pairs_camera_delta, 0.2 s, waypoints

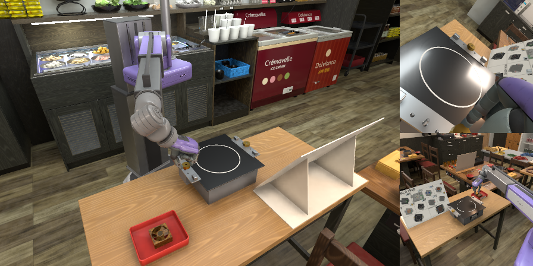R -45 103 789, 0 85 53, 89 -24 38, 4, tips 15 30 122, 15 66 123, 7 32 71, -8 28 65, -17 31 57. Base. Camera 668, 0 -84 -54

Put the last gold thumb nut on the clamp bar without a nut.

position x=-3 y=-12 z=+22 rotation rx=+0.5 ry=-18.2 rz=-11.4 grip=-4 thumb thumb_x=+1 thumb_y=+13 thumb_z=-5 index index_x=+2 index_y=-13 index_z=-3 middle middle_x=+0 middle_y=+0 middle_z=+0 ring ring_x=+0 ring_y=+0 ring_z=-1 little little_x=+1 little_y=+1 little_z=+1 | base forward=+0 left=+0 turn_left=+0.0
